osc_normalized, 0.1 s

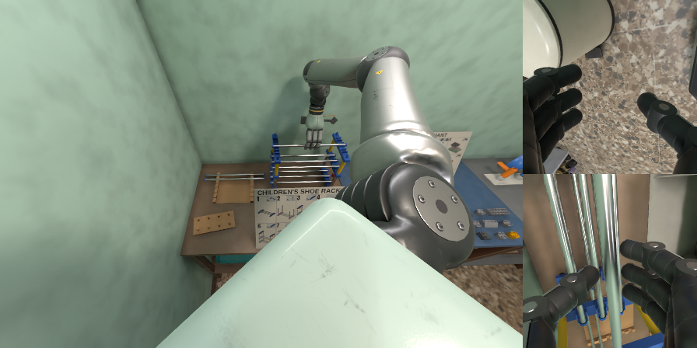R 421 -630 1059, -20 18 -96, -74 61 27, 19, tips 0 -19 145, 23 18 146, 0 18 147, -23 18 146. L -193 315 524, -32 25 -91, 50 -77 -39, 50, tips 0 34 145, 23 -33 147, 0 -33 147, -23 -33 147. Base. Head -41 52. Camera 109 -52 1616, 47 -41 -78, -66 -75 0

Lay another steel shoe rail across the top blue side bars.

[0.015, -0.003, 0.053, 0.001, 0.001, -0.007, 0.68, 0.000, 0.000, 0.000, 0.000, 0.000, 0.000, 0.000, 0.000, 0.000, 0.000, 0.000, 0.000, 0.000, 0.000, 0.000, 0.000, 0.000, 0.000, 0.21, 0.000, 0.000, 0.000, 0.000, 0.000, 0.000, 0.000, 0.000, 0.000, 0.000, 0.000, 0.000, 0.000, 0.000, 0.000, 0.000, 0.000]
